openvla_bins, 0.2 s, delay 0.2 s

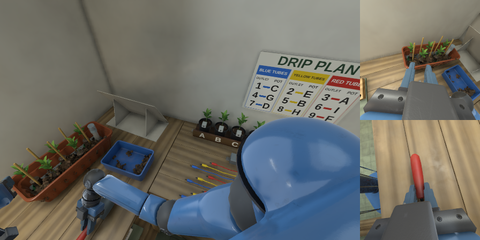R -375 437 633, -23 96 18, -92 -28 29, 22. L -499 183 432, -53 -6 84, 78 -42 46, 26. Base. Camera 804, 0 -73 -68

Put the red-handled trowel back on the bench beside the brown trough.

141 104 136 128 149 148 1 128 128 128 128 128 128 71 128 128 128
